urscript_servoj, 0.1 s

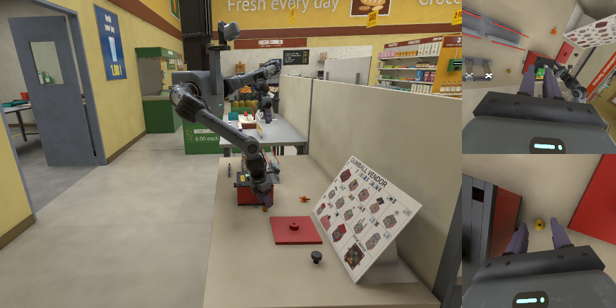R joints 89 51 -124 86 -41 7 -109, 530 -336 47, 15 21 -97, 82 -57 0, 46. L joints 116 44 -102 137 -56 -7 46, 407 52 342, 37 -43 -82, 53 -63 57, 20. Torso joints 423. Base. Camera 885 -1326 631, -44 84 -32, 89 46 -3
servoj([1.5545, 0.8957, -2.1653, 1.4985, -0.7161, 0.1193, -1.9040]) # right
rq_move(130) # right
servoj([2.0206, 0.7597, -1.7727, 2.3929, -0.9791, -0.1276, 0.7991]) # left
rq_move(200) # left
set_torso([0.423])
set_base([0.000, 0.000, 0.0000])

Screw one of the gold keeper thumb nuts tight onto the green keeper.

servoj([1.5079, 0.8742, -2.1666, 1.4582, -0.6779, 0.1170, -1.9151]) # right
